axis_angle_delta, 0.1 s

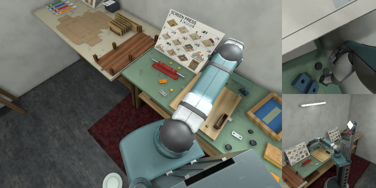R 458 -637 20, -14 -15 -98, 73 -68 0, 21, tips 17 22 106, 17 72 108, 6 44 75. Base. Camera 3 149 766, 47 -18 -87, -35 -94 0

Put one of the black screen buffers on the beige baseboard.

position: 0.1 0.2 -1.4; gripper: 2.1; thumb: 0.0 -0.1 0.1; index: 0.0 0.0 0.0; middle: 0.0 -0.1 0.0
base: 0.0 0.0 0.0
